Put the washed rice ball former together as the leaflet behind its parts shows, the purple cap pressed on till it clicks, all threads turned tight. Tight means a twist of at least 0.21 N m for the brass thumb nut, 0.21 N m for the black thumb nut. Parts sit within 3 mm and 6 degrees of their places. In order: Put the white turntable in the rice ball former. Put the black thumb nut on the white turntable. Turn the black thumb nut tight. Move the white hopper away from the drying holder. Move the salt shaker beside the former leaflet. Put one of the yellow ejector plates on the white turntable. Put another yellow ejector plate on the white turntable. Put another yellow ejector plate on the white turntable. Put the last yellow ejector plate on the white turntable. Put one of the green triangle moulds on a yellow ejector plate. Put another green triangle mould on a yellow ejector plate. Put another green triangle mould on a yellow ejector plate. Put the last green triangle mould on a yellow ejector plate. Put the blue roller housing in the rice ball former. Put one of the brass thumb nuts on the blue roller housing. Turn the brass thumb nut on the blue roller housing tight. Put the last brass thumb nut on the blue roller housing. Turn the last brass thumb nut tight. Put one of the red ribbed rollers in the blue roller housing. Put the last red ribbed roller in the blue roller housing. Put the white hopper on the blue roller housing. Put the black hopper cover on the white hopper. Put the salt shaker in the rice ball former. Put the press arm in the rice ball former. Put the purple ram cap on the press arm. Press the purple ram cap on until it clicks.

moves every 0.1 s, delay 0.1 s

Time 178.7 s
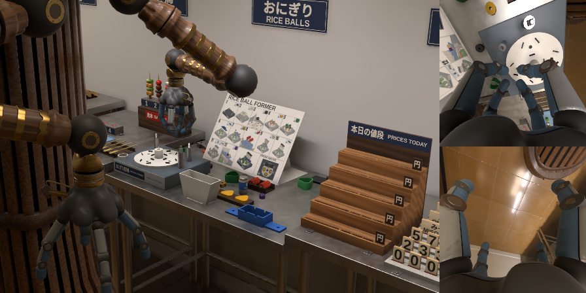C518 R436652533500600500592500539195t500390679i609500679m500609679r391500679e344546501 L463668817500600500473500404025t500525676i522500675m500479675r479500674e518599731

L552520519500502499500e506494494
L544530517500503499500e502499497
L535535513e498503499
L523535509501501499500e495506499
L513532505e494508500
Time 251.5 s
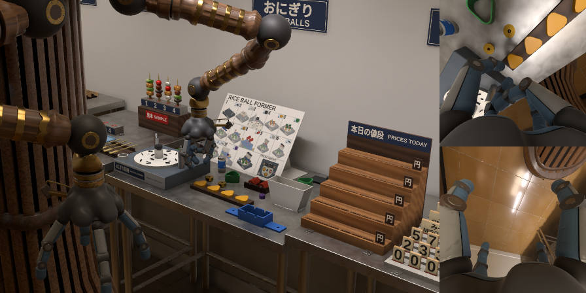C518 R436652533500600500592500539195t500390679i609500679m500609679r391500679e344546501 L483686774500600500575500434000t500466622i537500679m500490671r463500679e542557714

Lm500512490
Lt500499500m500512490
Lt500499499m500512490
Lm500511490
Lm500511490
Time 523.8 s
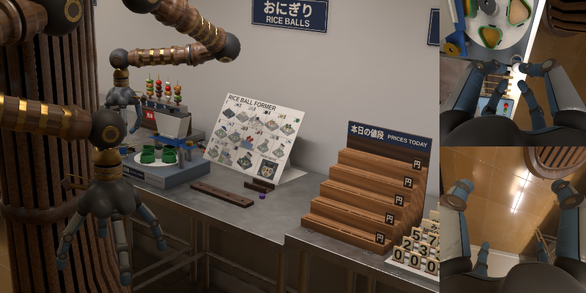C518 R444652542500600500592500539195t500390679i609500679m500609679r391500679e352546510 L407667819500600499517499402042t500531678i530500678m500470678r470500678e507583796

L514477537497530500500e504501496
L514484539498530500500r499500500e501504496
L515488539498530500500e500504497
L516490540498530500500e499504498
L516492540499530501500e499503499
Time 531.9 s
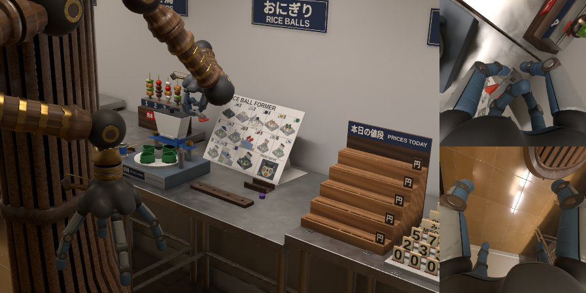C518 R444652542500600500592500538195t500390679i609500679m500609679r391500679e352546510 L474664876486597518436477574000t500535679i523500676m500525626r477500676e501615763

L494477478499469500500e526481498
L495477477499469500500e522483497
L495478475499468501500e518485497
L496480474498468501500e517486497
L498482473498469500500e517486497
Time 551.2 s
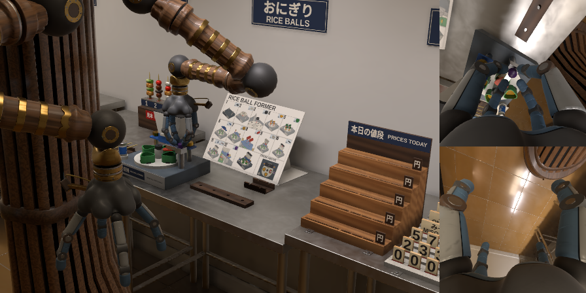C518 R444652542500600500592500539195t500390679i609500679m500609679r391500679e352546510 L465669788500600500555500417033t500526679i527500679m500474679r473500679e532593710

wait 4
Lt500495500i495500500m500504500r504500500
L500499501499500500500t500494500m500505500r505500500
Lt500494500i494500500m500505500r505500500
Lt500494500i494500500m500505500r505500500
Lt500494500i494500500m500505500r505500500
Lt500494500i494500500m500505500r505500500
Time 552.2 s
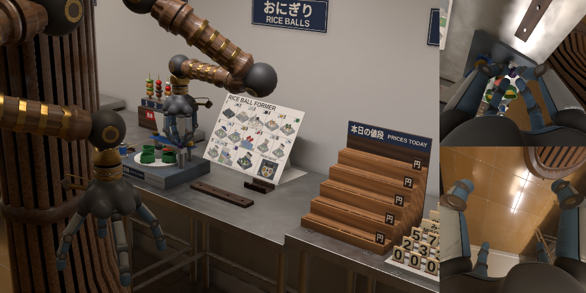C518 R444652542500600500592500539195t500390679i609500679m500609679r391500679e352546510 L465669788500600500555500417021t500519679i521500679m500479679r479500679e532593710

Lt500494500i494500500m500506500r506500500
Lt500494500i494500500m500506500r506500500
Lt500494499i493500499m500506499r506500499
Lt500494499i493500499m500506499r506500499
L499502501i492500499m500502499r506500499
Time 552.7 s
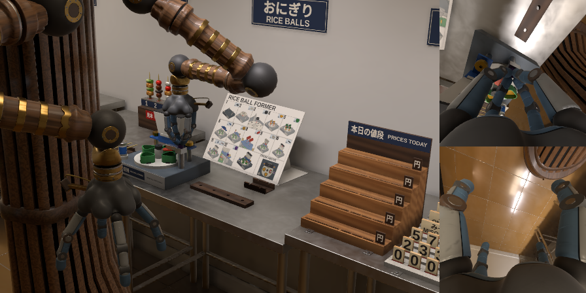C518 R444652542500600500592500539195t500390679i609500679m500609679r391500679e352546510 L465669788500600500555500417005t500511680i513500680m500486679r486500679e532593710

L499505501t500499499i497501498m500501499r506501499
L499508501r507501499
L499511501t500492496i488501493m500511495r510501494
L500512501t500491496
L500513501
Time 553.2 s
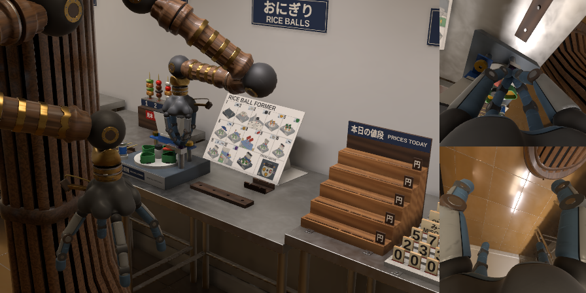C518 R444652542500600500592500538195t500390679i609500679m500609679r391500679e352546510 L465669788500600500555500417004t500510680i513500680m501487679r489500680e532594710

L499514501m500510495
L499515501
L499516501
hold
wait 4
L499503502t500495498i492500497m500506497r506500497
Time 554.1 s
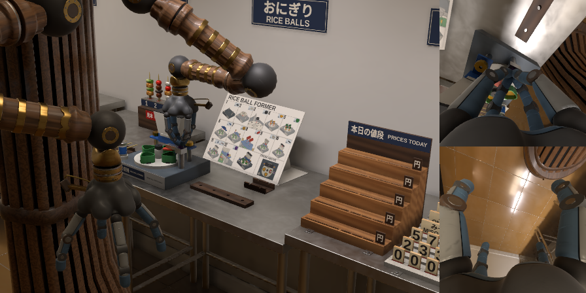C518 R444652542500600500592500539195t500390679i609500679m500609679r391500679e352546510 L465670788500600501555500417003t500509680i512499680m500487680r488499680e532594710

L499504501t500499500i499500500m500501500r501500500
L499503501t500501500i501500500m500499500r499500500
L499498501t500502500i502500500m500498500r498500500
L499498501t500502499i502500499m500497499r498500499
L499497501t500505499i504500499m500496499r496500499
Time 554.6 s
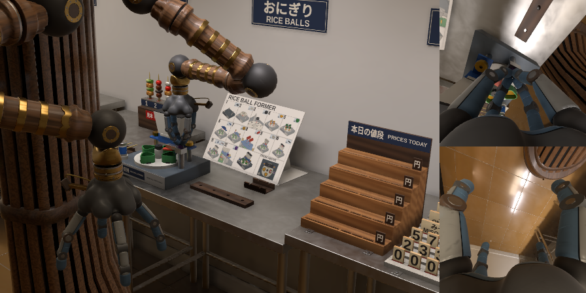C518 R444652542500600500592500539195t500390679i609500679m500609679r391500679e352546510 L465669788500600500555500417005t500511680i513499681m500486680r486499680e532594710

L499488501t500512501i508501499m500491500r491501500
L499478501t500514499i513501499m500487500r487501500
L499469501t500516499i516501499m500483500r483501500
L499462502t500516499i518500500m500482500r482500500
L499460502t500517500i519500500m500481500r481500500e510486513
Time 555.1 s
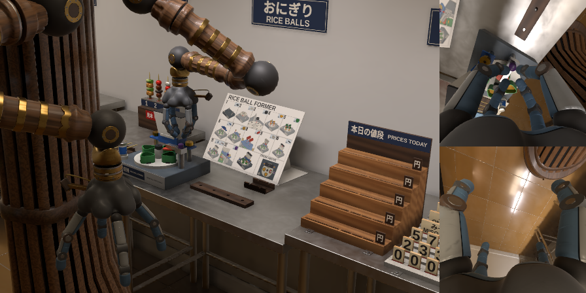C518 R444652542500600500592500539195t500390679i609500679m500609679r391500679e352546510 L465659788500600500555500417032t500526679i525500679m500474679r474500679e534592711

L499461501t500514500i515500500m500486500r486500500e519470521
L499464502t500508500m500493500r492500500e525457526
L500474503e518464521
L500488503499500500500
hold
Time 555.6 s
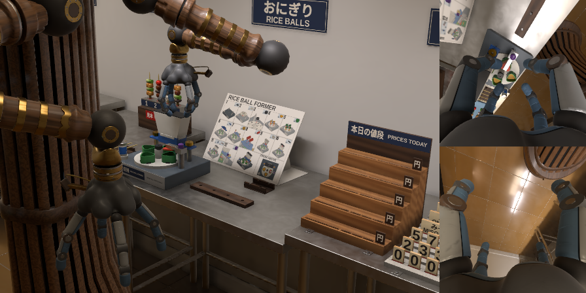C518 R444652542500600500592500539195t500390679i609500679m500609679r391500679e352546510 L465639789500600500555500417069t500545679i544500679m500456679r456500679e543577722

hold
hold
hold
hold
hold
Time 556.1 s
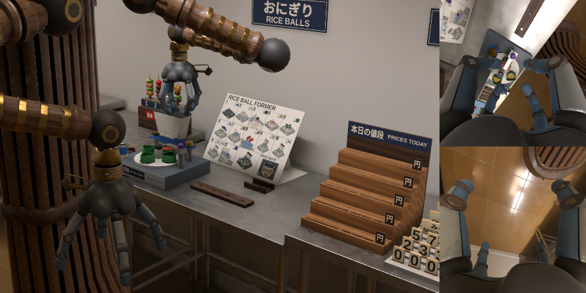C518 R444652542500600500592500539195t500390679i609500679m500609679r391500679e352546510 L465638789500600499555499416069t500545679i545500679m500456679r455500679e543576723

L499500501
hold
hold
hold
hold
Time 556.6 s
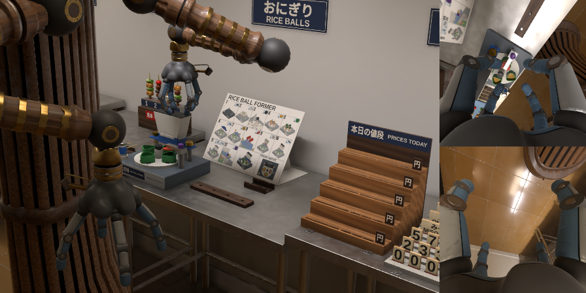C518 R444652542500600500592500539195t500390679i609500679m500609679r391500679e352546510 L465638789500600499555499416069t500545679i545500679m500456679r455500679e543576723

done
